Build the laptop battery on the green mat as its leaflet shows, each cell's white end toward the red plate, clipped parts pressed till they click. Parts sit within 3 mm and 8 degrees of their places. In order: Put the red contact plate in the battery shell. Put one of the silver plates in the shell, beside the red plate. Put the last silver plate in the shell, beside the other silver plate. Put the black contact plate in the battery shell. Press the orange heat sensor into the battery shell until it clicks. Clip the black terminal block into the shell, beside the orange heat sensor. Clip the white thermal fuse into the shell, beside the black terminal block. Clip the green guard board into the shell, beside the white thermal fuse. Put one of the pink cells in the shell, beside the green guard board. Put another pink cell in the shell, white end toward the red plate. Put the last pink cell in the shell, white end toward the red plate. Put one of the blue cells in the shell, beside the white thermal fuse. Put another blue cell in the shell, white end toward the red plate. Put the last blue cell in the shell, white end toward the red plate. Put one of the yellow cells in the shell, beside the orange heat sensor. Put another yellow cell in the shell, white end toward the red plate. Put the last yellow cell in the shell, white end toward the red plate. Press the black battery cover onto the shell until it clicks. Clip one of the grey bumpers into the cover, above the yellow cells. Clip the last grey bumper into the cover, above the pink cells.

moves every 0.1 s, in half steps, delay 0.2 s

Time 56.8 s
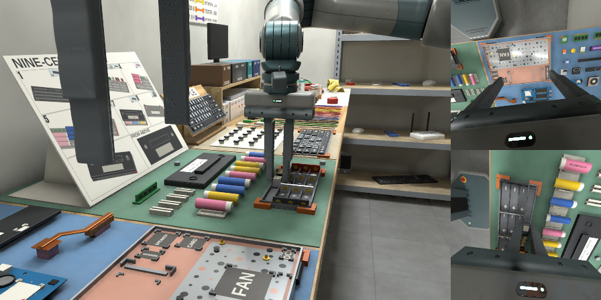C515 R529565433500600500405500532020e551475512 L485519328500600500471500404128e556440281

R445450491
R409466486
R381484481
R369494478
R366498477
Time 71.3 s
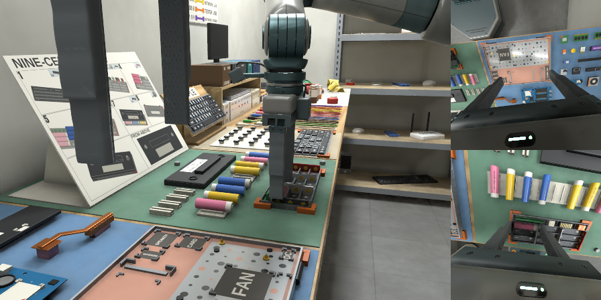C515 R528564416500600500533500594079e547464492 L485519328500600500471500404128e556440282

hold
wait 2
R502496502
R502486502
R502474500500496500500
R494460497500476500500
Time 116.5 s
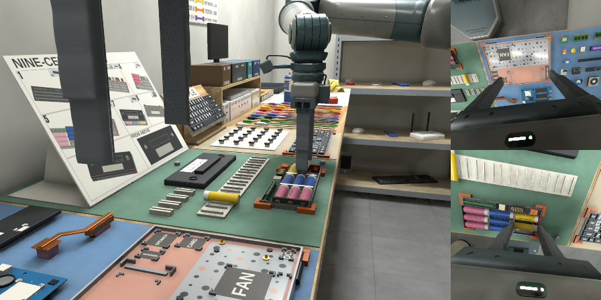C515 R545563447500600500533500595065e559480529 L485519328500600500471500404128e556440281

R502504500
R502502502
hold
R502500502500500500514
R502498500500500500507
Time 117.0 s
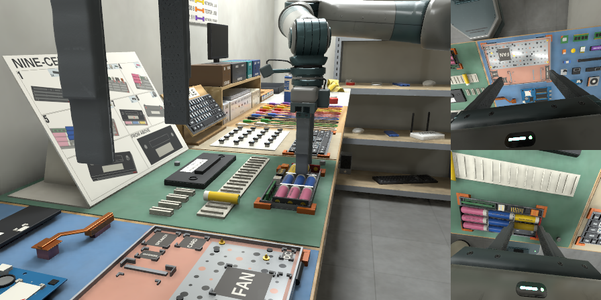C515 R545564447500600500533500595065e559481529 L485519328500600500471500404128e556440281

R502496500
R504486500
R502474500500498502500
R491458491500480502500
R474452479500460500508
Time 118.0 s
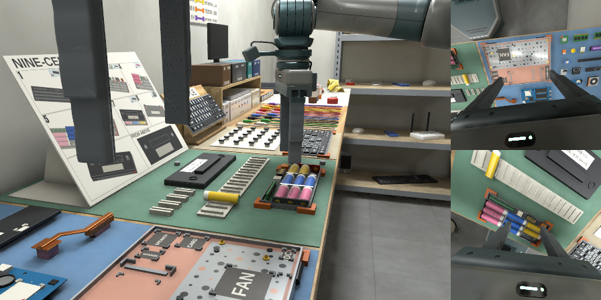C515 R531555436501600500482500598080e553477517 L485519328500600500471500404128e556440281

R392500414498404502500
R399502420498404502500
R412504430498408504500
R435512448498420504500
R455518466500436504500
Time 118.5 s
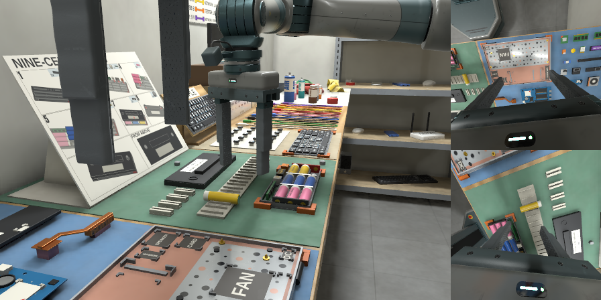C515 R507556417502600500420502559080e544482493 L485519328500600500471500404128e556440282

R475522484500460504500
R491520493
R500514500
hold
hold
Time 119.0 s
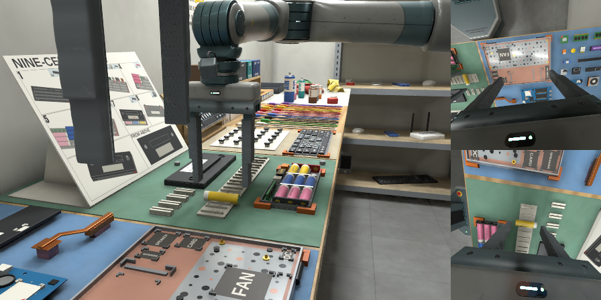C515 R501560412500600500405500533080e542486486 L485519328500600500471500404128e556439282

R502498500500500500500
hold
hold
hold
R502508500
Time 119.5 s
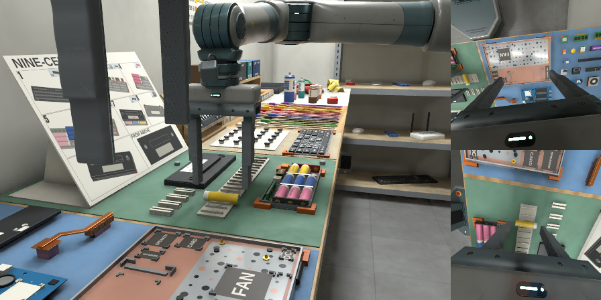C515 R501560412500600500405500533080e542486486 L485519328500600500471500404128e556440282

R500518500
R500522500
R502518500
hold
R504504502
R502500502
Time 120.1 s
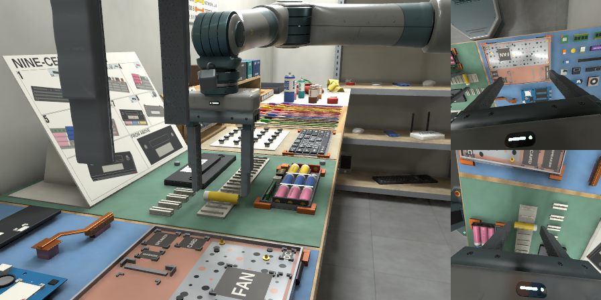C515 R500564411500600500406500533080e542488486 L485519328500600500471500404128e556440282

R502500502500500502477
hold
hold
hold
R502496500
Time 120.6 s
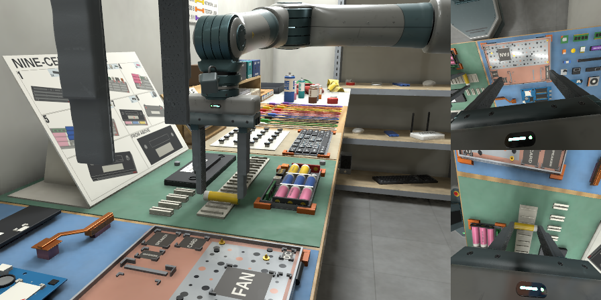C515 R501565412500600500405500533065e542488486 L485519328500600500471500404128e556440282

R502486500
R506472503500502500490
R517456512500520500500
R532446523500540500500e507458529
R564456542500564500500e515460560
R595472563500582500500
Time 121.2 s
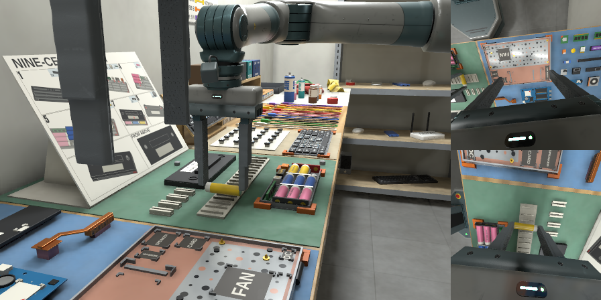C515 R503558413499600500410499543065e543484489 L485519328500600500471500404128e556440282

R617488579498592498500
R627494586498596498500
R632498589500596496500
R631500586500596496500
R619502579500596496500
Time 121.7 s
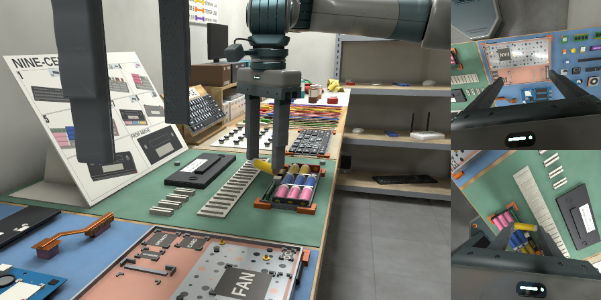C515 R527555430498600499459500591065e550477512 L485519328500600500471500404128e556440281

R604504570500592498500
R580512552500582498500e530494549
R557520535500566498500
R532524519500540496500
R515522509
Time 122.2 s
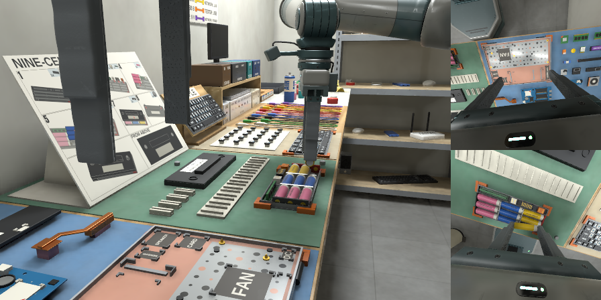C515 R549557444499600500525500597065e558475527 L485519328500600500471500404128e556440281

hold
R502506502
hold
hold
hold
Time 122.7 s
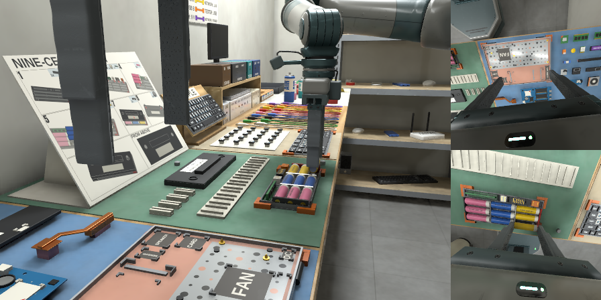C515 R550560445501600500533500595065e559478528 L485519328500600500471500404128e555440281

R502504500500500502500
R504510502
R504514502
R502514502
R502512500
R502510500
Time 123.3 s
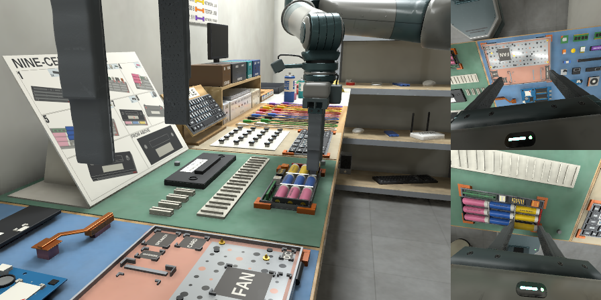C515 R550562445500600500533500595065e559479528 L485519328500600500471500404128e556440281

hold
hold
hold
R502500500502500500514
R502500500502500500507
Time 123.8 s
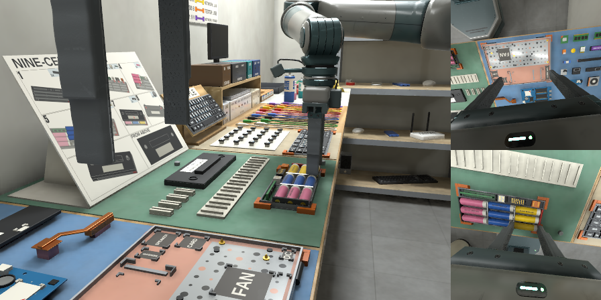C515 R550564445500600500533500595065e558481528 L485519328500600500471500404128e556440281

hold
R502498502
R502496502
R504486502
R500474502
R486458505
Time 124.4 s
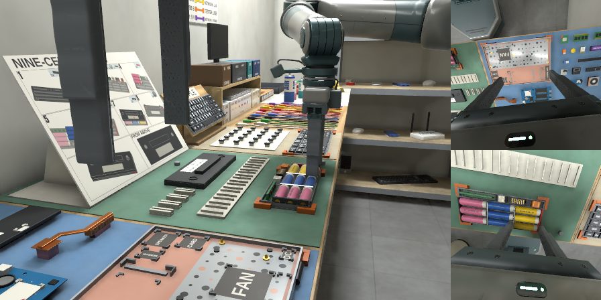C515 R550564445500600501533499595072e558480528 L485519328500600500471500404128e556440281

R465450509498500500540
R430460520500502500540
R397476529500502502540e505492507
R372490534500500502520e498502498
R360496537e493508491
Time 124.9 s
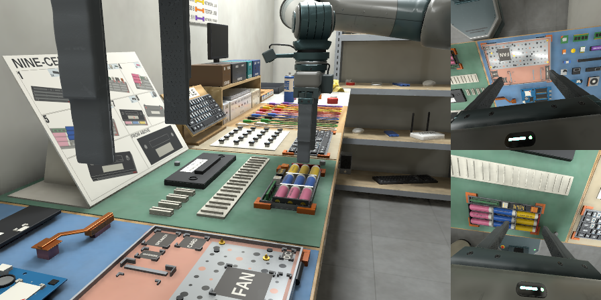C515 R541556447500600501533499594116e560476529 L485519328500600500471500404128e556440281

R356500539e484514478
R358500539
R370502536
R389504532
R416514522
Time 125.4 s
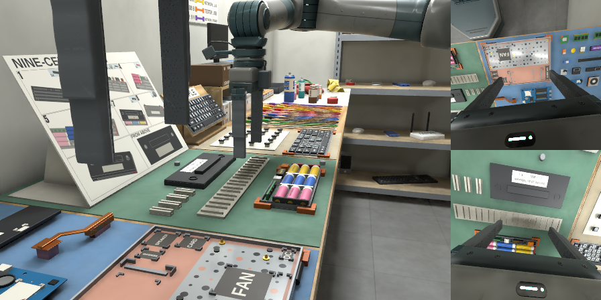C515 R509555455500600500533500595127e556478525 L485519328500600500471500404128e556440281

R442522517
R469524509
R487520505
R500512502
R502506500
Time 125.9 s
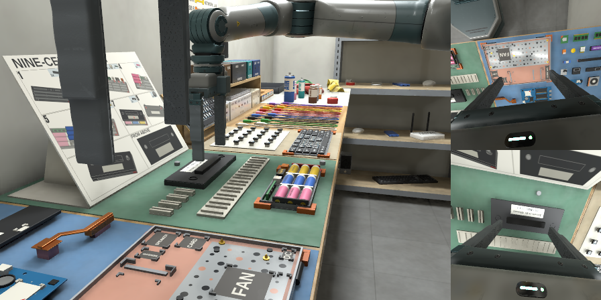C515 R494559460500600500533500594127e553482520 L485519328500600500471500404128e556440281

hold
hold
hold
R502512502500500498500
R502524502
R502528502498500498500
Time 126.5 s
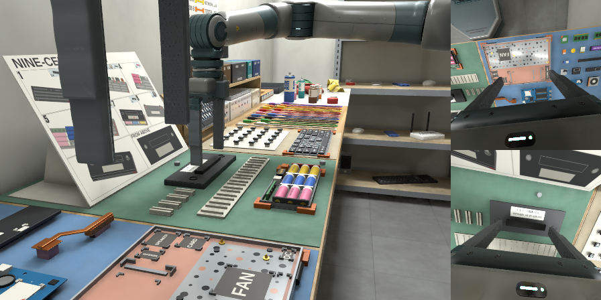C515 R493561459499600500533500594127e553483520 L485519328500600500471500404128e556440281

R502522500
R502514500
hold
hold
hold
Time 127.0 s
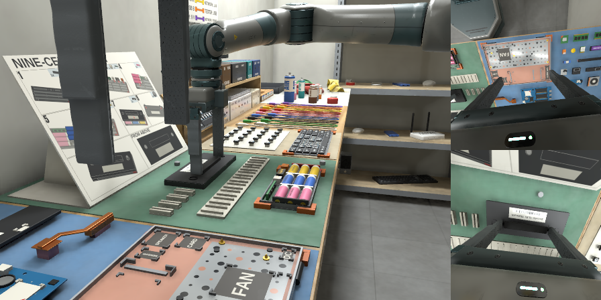C515 R493566460501600500533500594127e553486520 L485519328500600500471500404128e556440281

R502498502500500500483
hold
hold
hold
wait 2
R502488500
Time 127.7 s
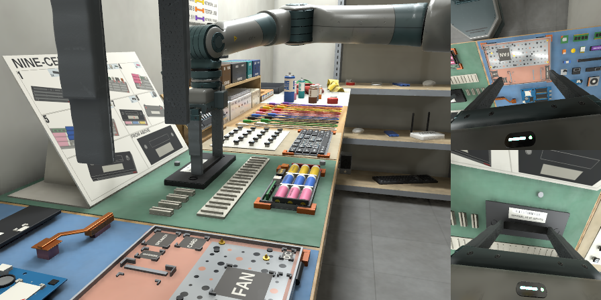C515 R493566460501600500533500594119e553486519 L485519328500600500471500404128e556440281

R502474500500496500500
R504462500500476500500
R508456499500448500500
R523456488500418500500
R538460475500396500500
R553472467500386500500
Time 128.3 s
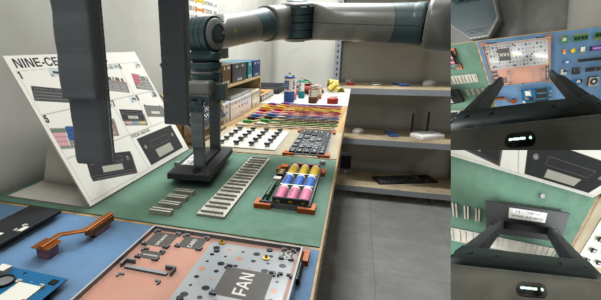C515 R494560459501600500512500599119e553482520 L485519328500600500471500404128e556440281

R562484462500382500500e502494502
R566492458498382500500e502496502
R568496458498380498500
R568498458500380498500
R568498458500380498500
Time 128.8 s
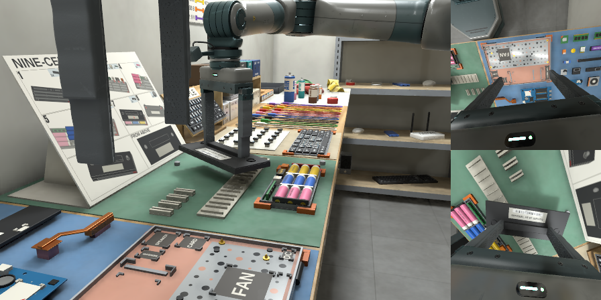C515 R505555452500600501436499577119e554480521 L485519328500600500471500404128e556440281

R568498456500380500500
R568498458500380498500
R568498458500382498500
R566500458500382498500e490504481
R562502462498380498500e490502479
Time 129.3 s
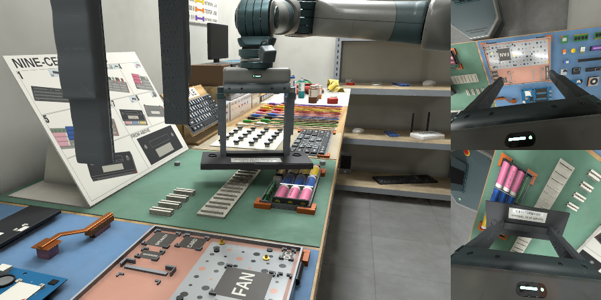C515 R521555441499600501402500481119e553482519 L485519328500600500471500404128e556440281

R553504467500382498500
R540508476500398500500
R530510483500418500500
R517514492498452500500
R508514499500478500500
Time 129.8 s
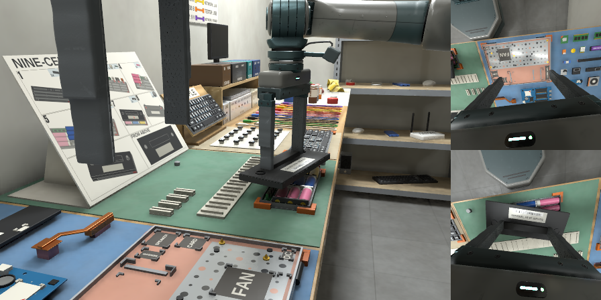C515 R533556433500600500453500412119e551483515 L485519328500600500471500404128e556439281

R504512502
hold
hold
R502498500
hold
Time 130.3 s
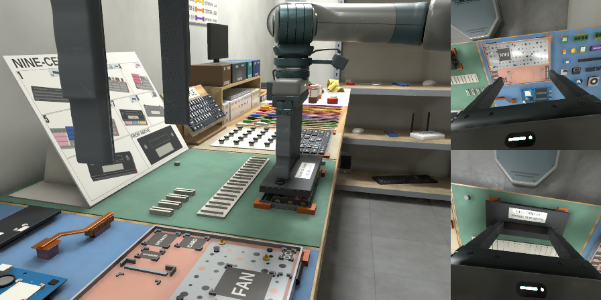C515 R534559432500600500467500406119e551485515 L485519328500600500471500404128e556439281

hold
R502502500
R502508500498500500500
R502512500498498498500
R502512500
R502510500
R502510500
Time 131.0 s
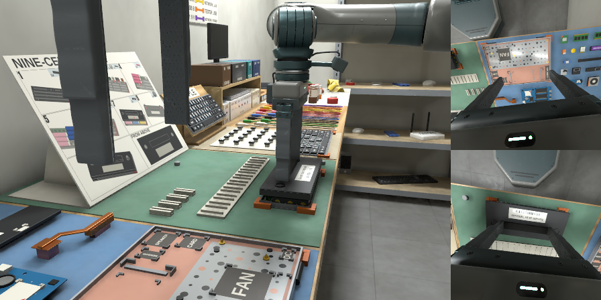C515 R534561432500600500467500405119e551486515 L485519328500600500471500404128e556439281

R502510500
R502508500
R504508500
hold
R502506500
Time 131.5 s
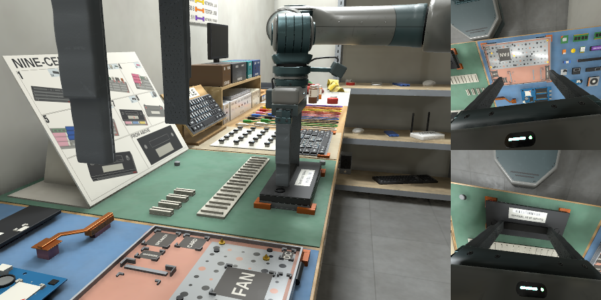C515 R534563432500600500468500405119e551487515 L485519328500600500471500404128e555439281

hold
hold
R502502500
R502500500500500500515
R502498500500500500508
R504496500
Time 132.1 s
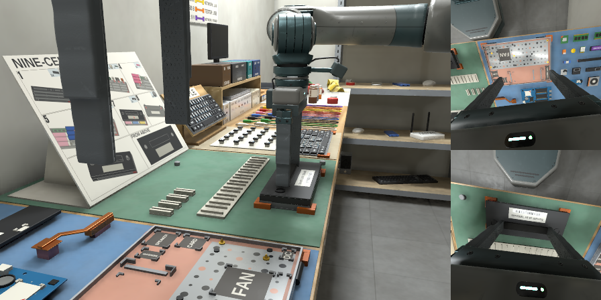C515 R534563432500600500468500405128e551488515 L485519328500600500471500404128e555440282

R504484502
R504472502
R509454509
R516444522500500500460
R538452550500498500460
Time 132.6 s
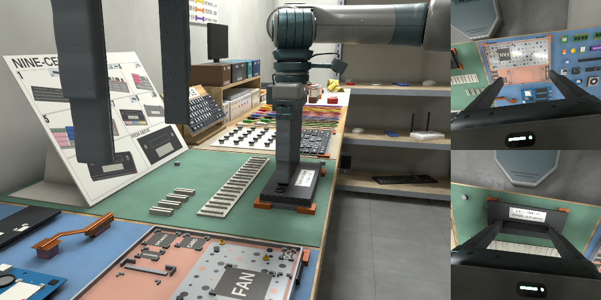C515 R534559432500600500468500405127e551485516 L485519328500600500471500404128e556439281

R557468578500498500460
R573486601500498500460
R580494610500498498469
R582500612500498498500e582502610
R582504608500498498500e589502605
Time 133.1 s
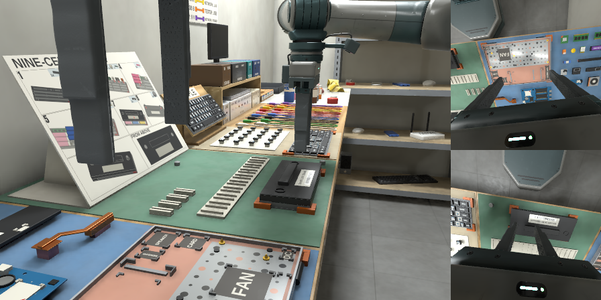C515 R547552450499600500469499405027e562481533 L485519328500600500471500404128e556439281

R572518595500498498500e584512590
R559532578
R538546548500498498500
R518548524
R507540507
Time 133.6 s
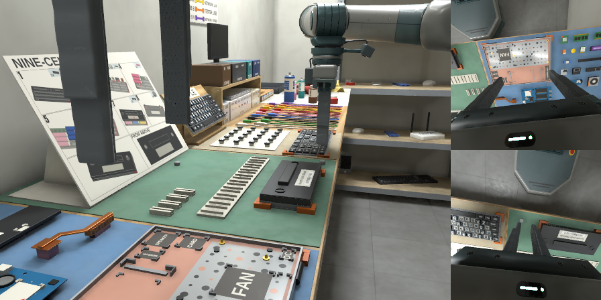C515 R561557469500600499470499405027e579485552 L485519328500600500471500404128e556440281

R504528502
R502514500
hold
hold
hold
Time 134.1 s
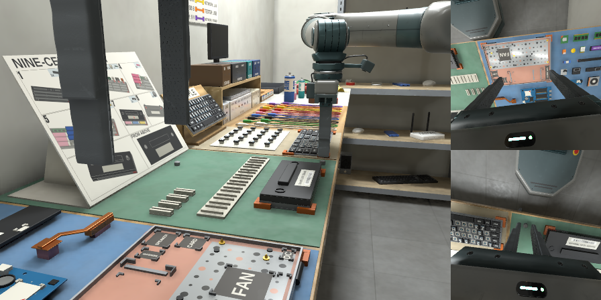C515 R562563470501600499471499404027e580489553 L485519328500600500471500404128e555440281

R502512502502498500500
R502522502
R502526502502498502500
R502522502
R502514502
hold
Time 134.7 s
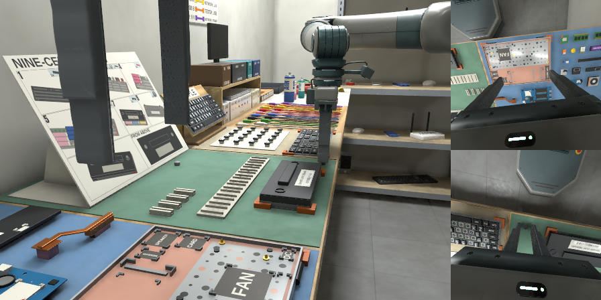C515 R562568470500600500472500404027e579493552 L485519328500600500471500404128e555440281

R502500502500500500500
R502500500
R502500500500500500480
hold
hold
hold
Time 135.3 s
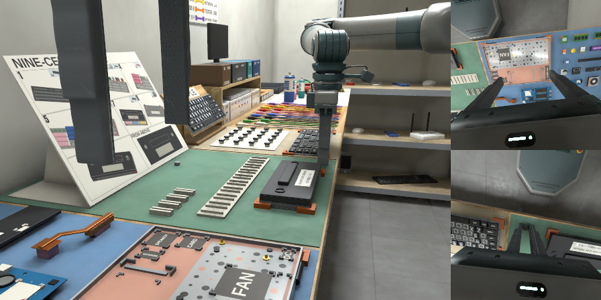C515 R562569470500600501472501404012e579493552 L485519328500600500471500404128e556440281

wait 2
R502486502
R502472500
R498450498
R491436491e491450491
R463440466
R435454442
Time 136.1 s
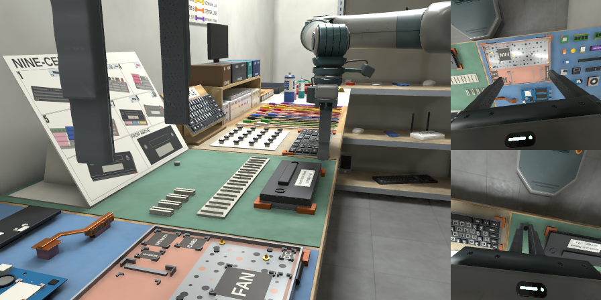C515 R561563470500600501472500404012e579488552 L485519328500600500471500404128e556440281

R420476428
R420492430
R437504446
R455512462
R476518480
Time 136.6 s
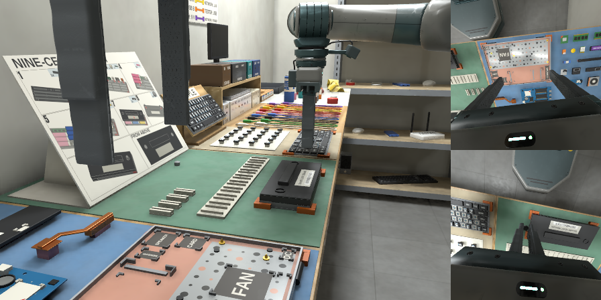C515 R546556457501600501472501404012e565484537 L484519328500600500471500404128e555440281

R491518493
R500514500
hold
hold
hold
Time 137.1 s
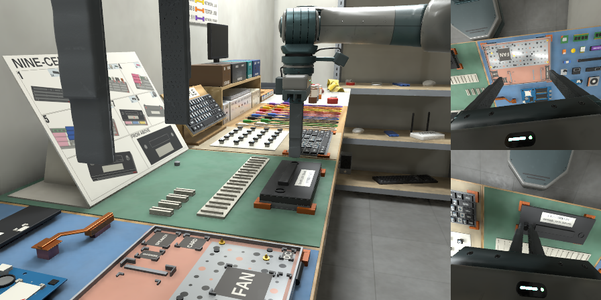C515 R541559453500600501472501404012e562487535 L485519328500600500471500404128e556440281

hold
R502502500
R504508500
R504510500498500500500
R504510500
R502508500
